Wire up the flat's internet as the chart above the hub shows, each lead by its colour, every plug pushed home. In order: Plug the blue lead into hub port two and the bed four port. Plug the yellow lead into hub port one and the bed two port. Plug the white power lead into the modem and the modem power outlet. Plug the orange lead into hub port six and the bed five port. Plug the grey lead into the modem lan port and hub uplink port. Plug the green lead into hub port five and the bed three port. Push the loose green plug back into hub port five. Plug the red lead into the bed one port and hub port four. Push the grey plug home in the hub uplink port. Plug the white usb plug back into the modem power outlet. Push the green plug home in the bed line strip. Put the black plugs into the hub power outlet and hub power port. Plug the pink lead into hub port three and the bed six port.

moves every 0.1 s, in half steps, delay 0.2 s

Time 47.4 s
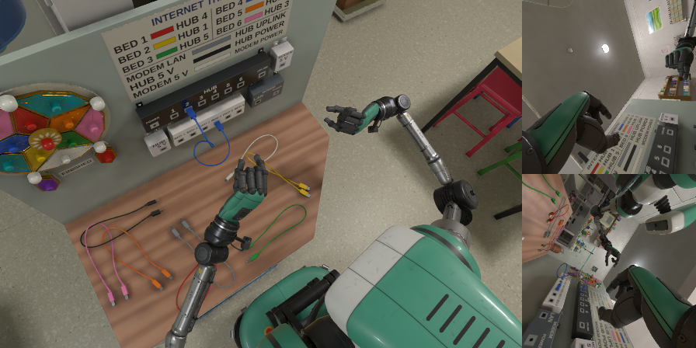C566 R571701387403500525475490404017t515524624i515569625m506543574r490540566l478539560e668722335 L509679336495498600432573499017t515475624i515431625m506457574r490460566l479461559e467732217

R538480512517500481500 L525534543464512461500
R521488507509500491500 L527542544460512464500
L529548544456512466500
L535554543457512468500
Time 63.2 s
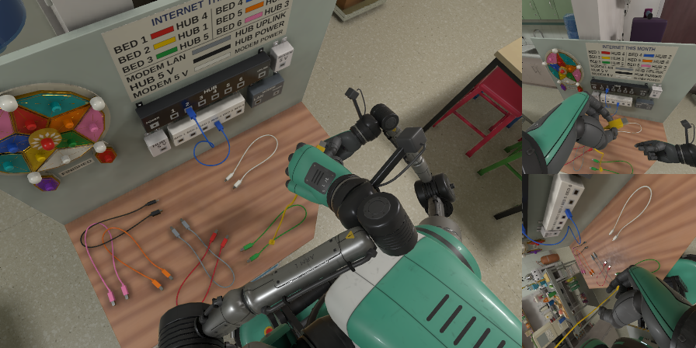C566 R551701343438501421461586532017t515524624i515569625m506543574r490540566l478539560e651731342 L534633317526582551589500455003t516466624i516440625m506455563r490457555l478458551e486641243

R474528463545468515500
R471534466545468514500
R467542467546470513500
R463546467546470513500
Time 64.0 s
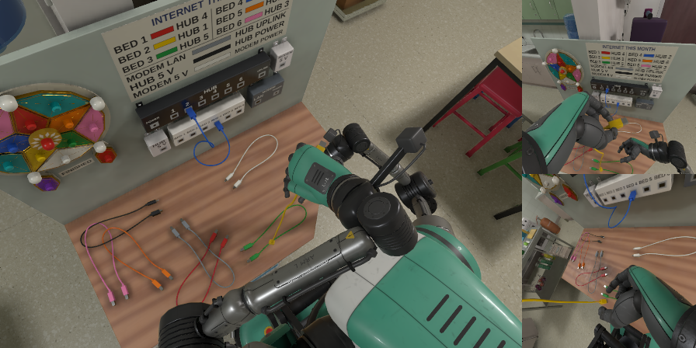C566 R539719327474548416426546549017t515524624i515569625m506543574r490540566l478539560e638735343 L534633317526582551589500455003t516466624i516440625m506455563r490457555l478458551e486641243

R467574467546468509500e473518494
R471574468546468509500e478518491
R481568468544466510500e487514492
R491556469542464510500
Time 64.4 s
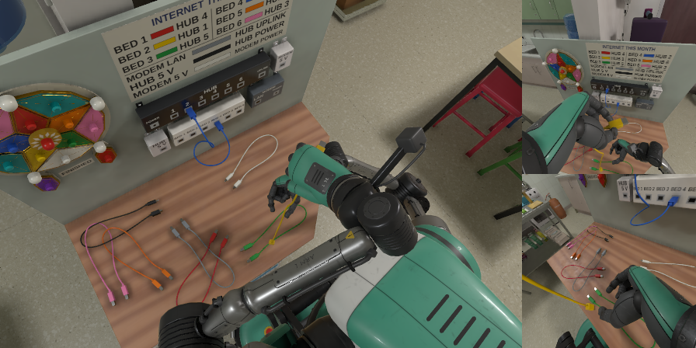C566 R532736321488573432413525542017t515524624i515569625m506543574r490540566l478539560e632739342 L534633317526582551589500455003t516466624i516440625m506455563r490457555l478458551e486642243

R499538470536466511500
R506522471530470512500
R505512469522476509500
R503508469515484504500
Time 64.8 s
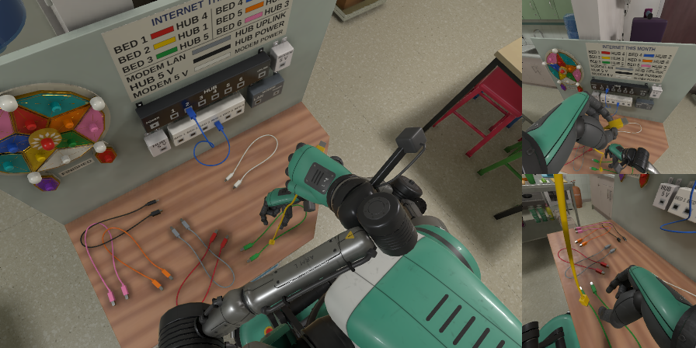C566 R531747316497588453403508523017t515524624i515569625m506543574r490540566l478539560e632740342 L534633317526582551589500455003t516466624i516440625m506455563r490457555l478458551e486641243

R499504480
hold
hold
hold
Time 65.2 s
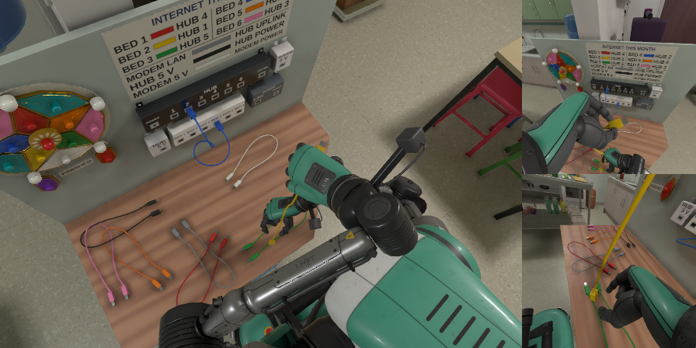C566 R531748311498592462401504514017t515524624i515569625m506543574r490540566l478539560e631740341 L534633317526582551589500455003t516466624i516440625m506455563r490457555l478458551e486641243

R502500484500504500500
R499500468500506500500
R498502462500506500500
R498502470500504500500t500502500i500497500
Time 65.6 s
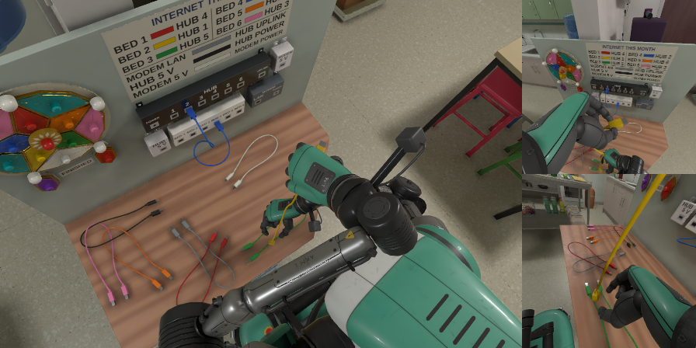C566 R531749308497592461401504516017t515524624i515569625m506543574r490540566l478539560e631741341 L534633317526582551589500455003t516466624i516440625m506455563r490457555l478458551e486641243

R498502484t500505500i500495500
Ri500495500
Rt500504500i500495500
Rt500503500i500495500
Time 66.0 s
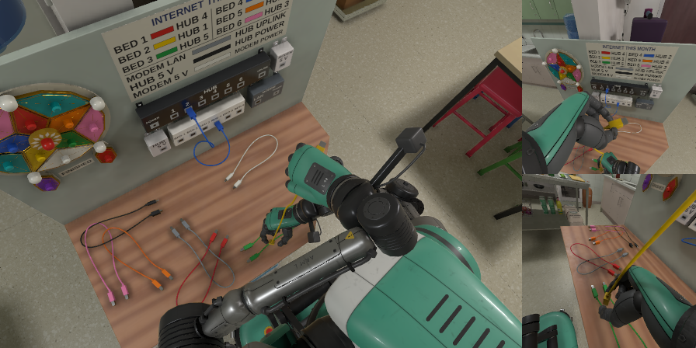C566 R531749304497592461402504518011t515528624i515565626m506543574r490540566l478539560e629742340 L534633317526582551589500455003t516466624i516440625m506455563r490457555l478458551e486641243

Rt499503500i500495500
Rt499503500i500494500
Rt500503500i501494500
Rt501504499i501494498
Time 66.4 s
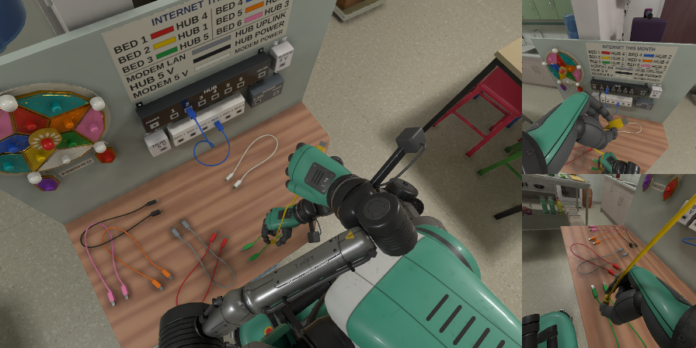C566 R531749304497592461402504518006t515531624i515560626m506543574r490540566l478539560e629742340 L534633317526582551589500455003t516466624i516440625m506455563r490457555l478458551e486641243

Rt502516495i503485494m500500498r500500497l501500498
Rt503526490i504476488m500500497
Rt503529488i505474487m500500497r500500497l501500497
Rt503529488i504473487m500500497r500500497l501500497
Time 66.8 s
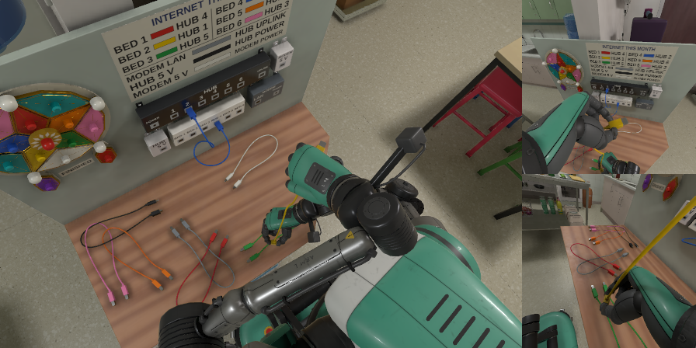C566 R531749304497592461402504518003t515532624i517557625m506543572r490540564l479539558e629742340 L534633317526582551589500455003t516466624i516440625m506455563r490457555l478458551e486641243

Rt504529488m500500497
Rm500500497r500500497l501500498
Rm500500497r500500497l500500498
hold
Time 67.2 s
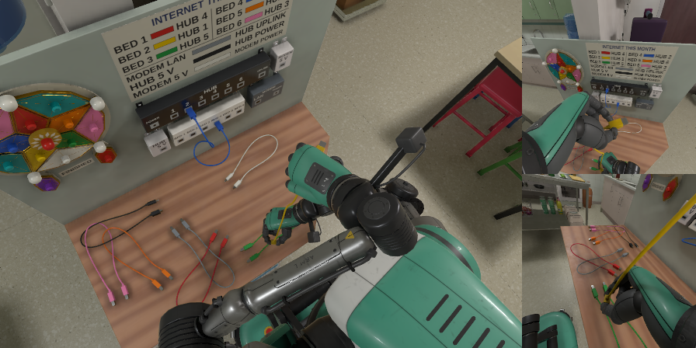C566 R531749304497592461402504518002t514533624i516558625m506544569r490540561l479539555e629742340 L534633317526582551589500455003t516466624i516440625m506455563r490457555l478458551e486641243

Rt505528488i505472486m500500497r500501497l500500498
hold
R500494500m500500497r500501498l500501498
R496472501505494505500
R486444504510488513500
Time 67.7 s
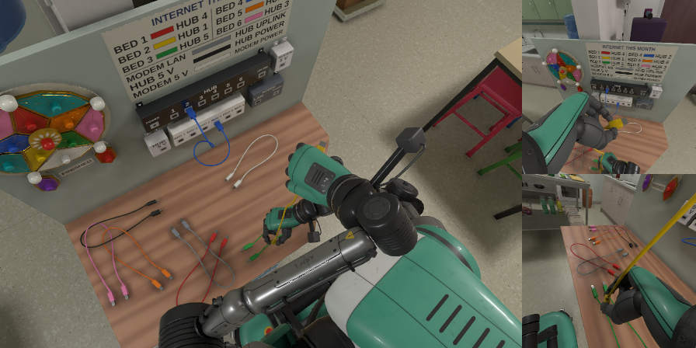C566 R531749304497592461402504518002t514533624i516558625m506544565r490541558l479539552e629742340 L534633317526582551589500455003t516466624i516440625m506455563r490457555l478458551e486641243

R465422507517480520500t505528488m500501498r500501499l500501499e450480518
R441412511524476525500
R421412516530476524500
R411418524538476523500r499501499l500501500
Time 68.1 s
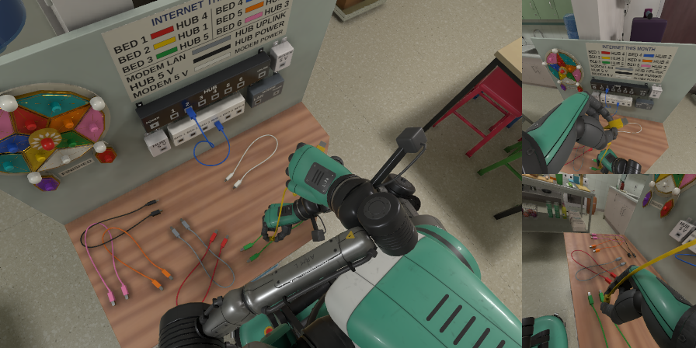C566 R526737306491595469401492507003t515533624i516558625m506544563r490542557l478541551e620737344 L534633317526582551589500455003t516466624i516440625m506455563r490457555l478458551e486641243

R408428534544478522500
R411434542545482519500
R420442546545486517500
R429450549543488516500e478404526
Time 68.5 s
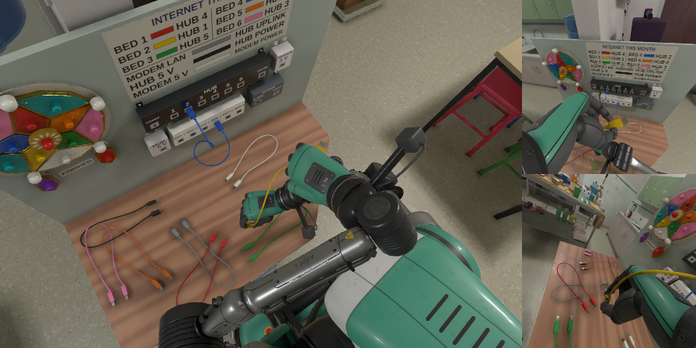C566 R507721312479598494403478486003t515533624i516558625m506545562r490543556l478542551e602725348 L534633317526582551589500455003t516466624i516440625m506455563r490457555l478458551e486641243

R437456550541490514500e512350541
R444458555539494514500e531312532
R448460558537496515500e531302503
R450458560536496513500e522302470 L497512496500494498500e500498498
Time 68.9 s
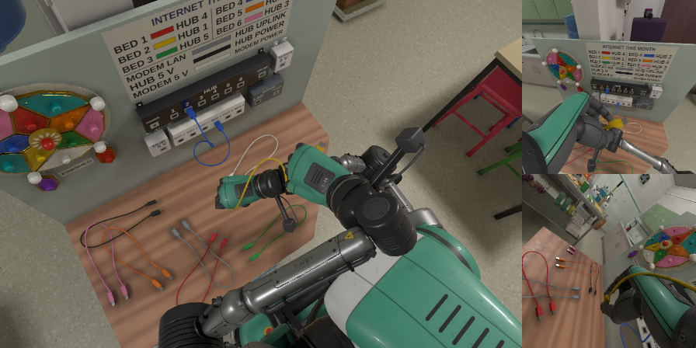C566 R491710323469593521408476470003t515533624i516558625m506545562r489543556l478542551e601696353 L534633317526582551589500455003t516466624i516440625m506455563r490457555l478458551e486642243

R453458562536496513500e509308438 L489534492500488498500
R453456566538498512500e494324408 L480550489500482500500
R451448578543498514500e476356392 L466568487500472500500
R452442586547498515500e467412412 L453588485500464500500e477510465
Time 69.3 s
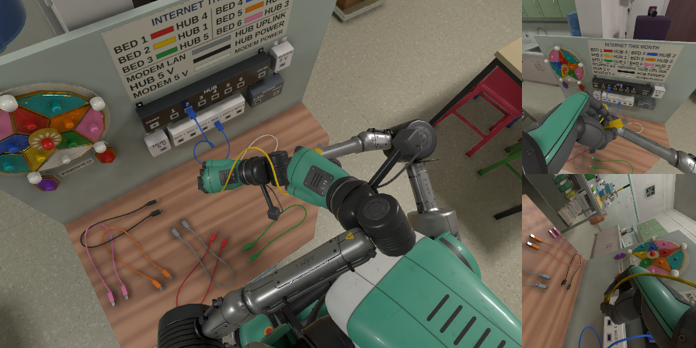C566 R480701336460581544411478461003t515533624i516558625m506545562r489543556l478542551e602657342 L533637316523582552592499460003t516466624i516440625m506455563r490457555l478458551e484643242

R458450583546498513500e469468454 L441600483500460502500t501487496i502513496e474512461
R466470570540498512500e472506490 L435602484498458502500t502484495i503516494e472520474
R472492557527498508500e477522510 L431598486496460503500t502481493i503519492e475520480
R478514544515500504500t506528488i505473487e480530517 L428598489496462503500t502479492i504522491e480516473
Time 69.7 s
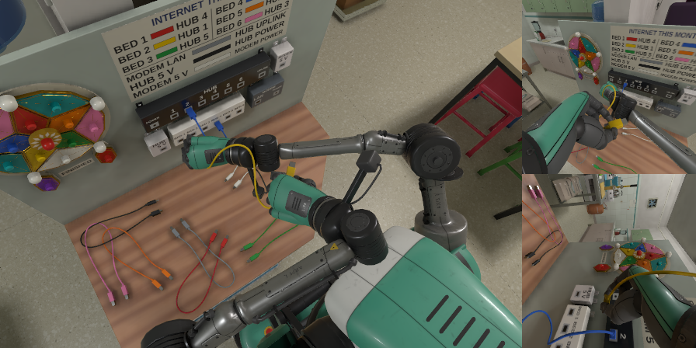C566 R471690353453559566413484453003t515533624i516558625m506545562r489543556l478542551e596647330 L522656313508582557599501485003t516466624i516440625m506455563r490457555l478458551e478646236

R487514524507500503500e488522514 L425594487497464505500t503476490i505524489e480518475
R495504507e495510507 L425594485497466505500t503474489i505526488e476528487
Re500502502 L425594485497470505500e473534492
L421592488497472505500e481522485
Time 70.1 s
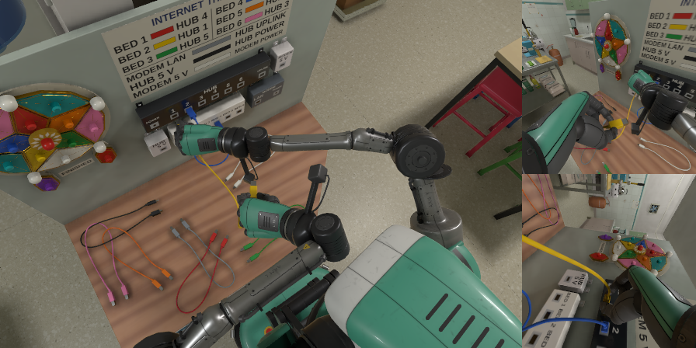C566 R467691361451550571414486450003t518533624i516558625m506545562r489543556l478542551e593651332 L506677311491583556599503512002t516465624i516440625m506455563r490457555l478458551e474651231

L420592490497472505500e481522485
Rt501528488 L420590490497474505500e478530491
L418590492496478503500e475542494
R500500500 L418586494496480503500e475544494
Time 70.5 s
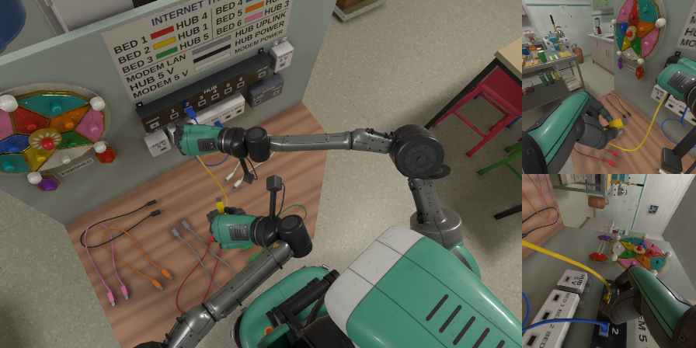C566 R467691361451550571414486450003t519533624i516558625m506545562r489543556l478542551e593651333 L489697308478583551595506532002t516465624i516440625m506455563r490457555l478458551e469657228

L424578495496482503500e479540495
L433566498496484503500e483532496
L446550504e488526498
Rt500528488i506472486 L458534506500496500500e494518499
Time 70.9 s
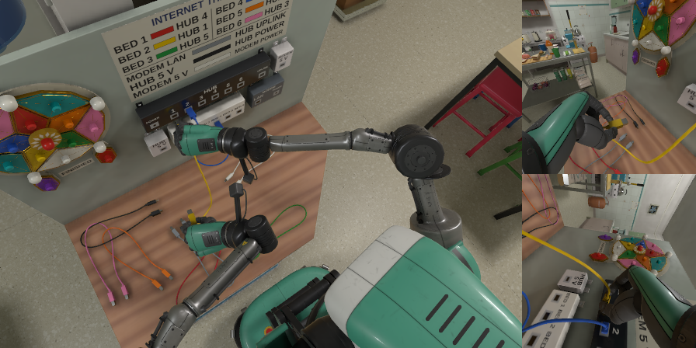C566 R467691361451550571414486451003t518533624i516558625m506545562r489543556l478542551e593651333 L472714306470584545589508544002t516465624i516440625m506455563r490457555l478458551e464666227

L476516504500498500500
L492504501t502477491i504523490
Lt502485495i503516495
Lt501490497i501512496
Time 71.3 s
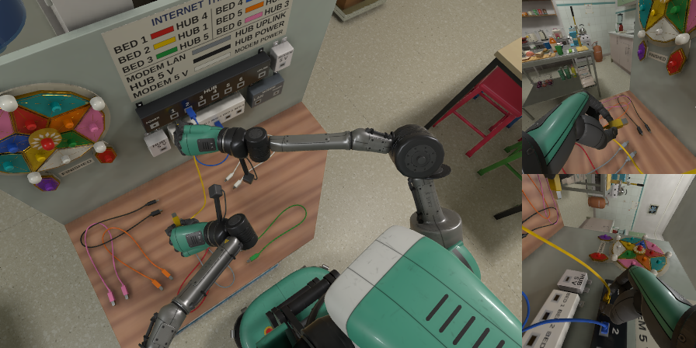C566 R467691361451550571414486451003t517533624i516558625m506545562r489543556l478542551e593651333 L465721307468584543588509547002t516465624i516440625m506455563r490457555l478458551e463668226

hold
Lt503489496
Lt503488496
hold
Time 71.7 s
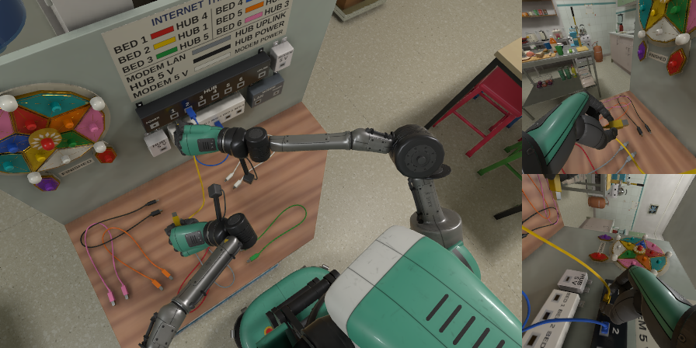C566 R467691361451550571414486451003t517533624i516558625m506545562r489543556l478542551e593651333 L465721307468584543588509547003t515466624i516440625m506455563r490457555l478458551e463668227

hold
Rt500527488
R500500500502500498500
R500498502505494495500
